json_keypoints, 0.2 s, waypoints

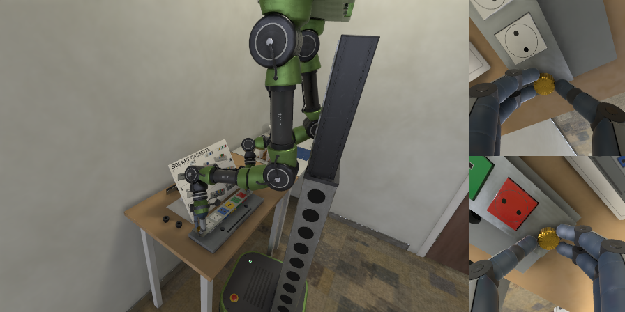R 217 -101 867, 3 -2 -100, 58 -81 4, 21, tips 0 -20 144, 12 19 145, -12 18 146. L 289 269 868, 3 -1 -100, -71 70 -3, 19, tips 0 18 145, 12 -17 147, -12 -19 147. Base. Camera -80 851 1568, 34 -82 -46, -91 -41 6
{"right": {"points": [213.5, -97.7, 987.1, 204.8, -83.7, 866.4, 228.9, -117.4, 867.9], "thumb": [0.0, -20.0, 143.9], "index": [11.5, 19.2, 145.4], "middle": [-11.5, 17.9, 146.2]}, "left": {"points": [285.8, 270.0, 988.0, 275.2, 282.1, 867.6, 302.8, 255.1, 868.6], "thumb": [0.0, 17.7, 145.4], "index": [11.5, -17.0, 147.0], "middle": [-11.5, -19.2, 147.2]}, "base": [0.0, 0.0, 0.000]}

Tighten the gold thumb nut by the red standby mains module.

{"right": {"points": [213.1, -99.8, 987.8, 197.7, -94.9, 867.2, 235.8, -108.0, 868.6], "thumb": [0.0, -18.5, 144.4], "index": [11.5, 22.3, 146.4], "middle": [-11.5, 15.9, 146.2]}, "left": {"points": [289.5, 272.1, 987.5, 287.3, 279.7, 867.2, 293.9, 259.2, 867.8], "thumb": [0.0, 9.8, 141.9], "index": [11.5, -10.9, 143.9], "middle": [-11.5, -11.9, 144.1]}, "base": [0.3, 0.1, 0.000]}
